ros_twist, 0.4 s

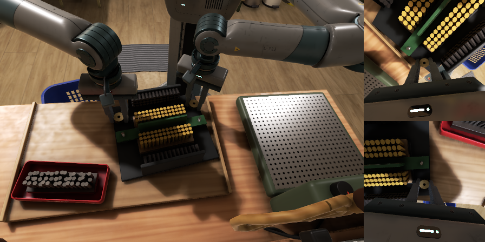R 551 -238 46, 0 0 -100, 12 -99 0, 29. L 477 -11 47, 0 0 -100, -35 -94 0, 29. Base. Camera 886 -91 590, -53 7 -85, -3 99 10

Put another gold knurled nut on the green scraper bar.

right_twist: {linear: {x: 0.023, y: 0.011, z: 0.105}, angular: {x: 0.00, y: 0.01, z: 0.13}}
right_gripper: {position: 0.000}
left_twist: {linear: {x: 0.023, y: 0.007, z: 0.104}, angular: {x: 0.01, y: 0.01, z: 0.12}}
left_gripper: {position: 0.018}
cmd_vel: {linear: {x: 0.000, y: 0.000}, angular: {z: 0.000}}
